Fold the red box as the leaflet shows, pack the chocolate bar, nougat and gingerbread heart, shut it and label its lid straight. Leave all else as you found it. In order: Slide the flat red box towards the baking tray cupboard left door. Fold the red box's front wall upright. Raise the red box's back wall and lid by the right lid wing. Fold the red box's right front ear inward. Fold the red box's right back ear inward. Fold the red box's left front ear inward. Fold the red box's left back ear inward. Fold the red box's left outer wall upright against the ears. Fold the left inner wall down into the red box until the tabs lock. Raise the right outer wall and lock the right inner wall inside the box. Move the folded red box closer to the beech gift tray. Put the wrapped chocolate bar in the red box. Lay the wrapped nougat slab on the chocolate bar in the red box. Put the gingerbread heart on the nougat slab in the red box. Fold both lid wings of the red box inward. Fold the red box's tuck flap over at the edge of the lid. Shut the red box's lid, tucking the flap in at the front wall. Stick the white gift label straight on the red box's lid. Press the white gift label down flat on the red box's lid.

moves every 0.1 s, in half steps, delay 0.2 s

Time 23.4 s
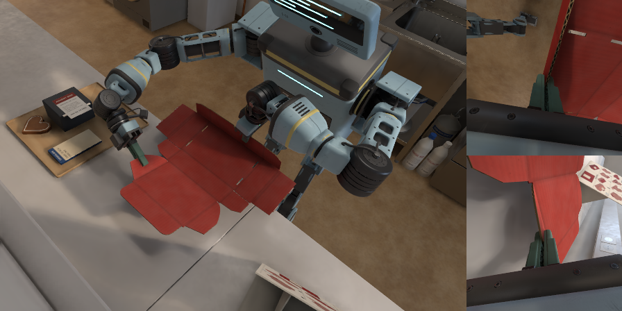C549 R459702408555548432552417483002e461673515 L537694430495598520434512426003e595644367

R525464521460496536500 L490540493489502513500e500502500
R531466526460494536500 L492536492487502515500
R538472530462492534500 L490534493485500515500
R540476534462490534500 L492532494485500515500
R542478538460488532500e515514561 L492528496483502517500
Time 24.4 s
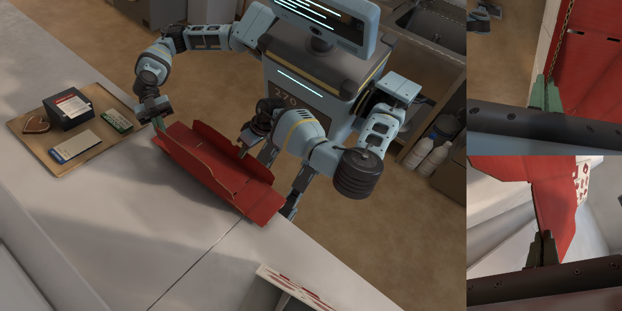C549 R473686425539511408590476535002e469681550 L536712429471596495436477427003e593647369

R544506544465470530500e536566508 L498508502481502513500
R540512542469464528500e534570490 L498502500484502509500
R538516538473462527500e525560477 L498502500486502507500
R536518534477460529500 L498498500488502507500
R536520532482458531500 L498498500490502506500
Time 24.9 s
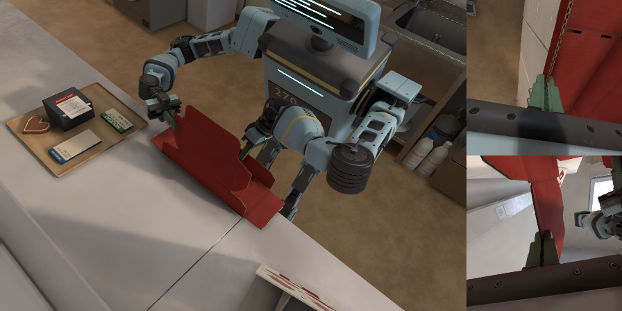C549 R483687436559497419580517558002e477697552 L536715430461590483439461431003e588646372

R533520528486456533500 L496498500490500506500
R531522524488454535500 L496498500490500504500
R529522523490454535500
R529524521494458536500 L494498498494502502500
R527522519496462534500
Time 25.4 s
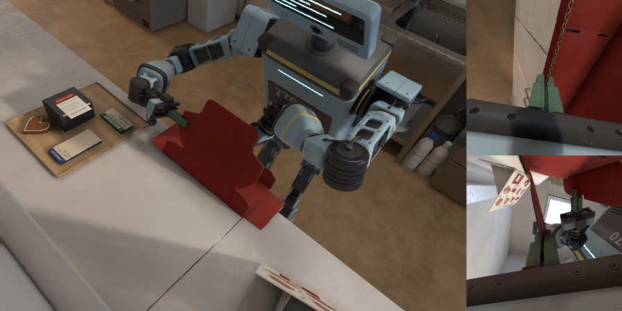C549 R489691443584509446544549576002e475699542 L537715430457588478441455433003e587646373

R521516511499476520500
hold
R508504502
R504500496510498492500 L492496498502500496500
R487486475525506473500 L488496493519500481500
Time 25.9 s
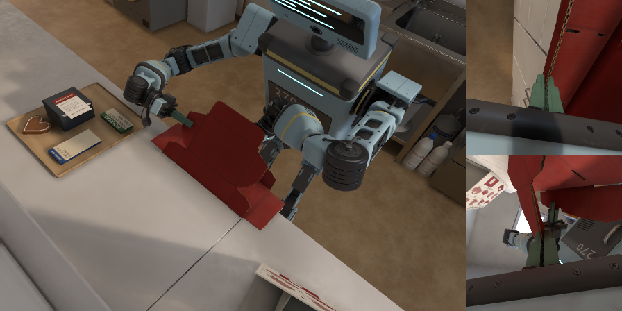C549 R492694446588523459522558579002e473698538 L537715430457588478441454434003e586646373

R470474453540514454500e490498458 L483494487534500466500
R459474442547518448500e488496455 L481492485534500468500
R455480440549520447500e492496456 L484492491527500477500
R453488438552524451500 L490494499513502487500
R451496436554524453500 L494496500504502496500
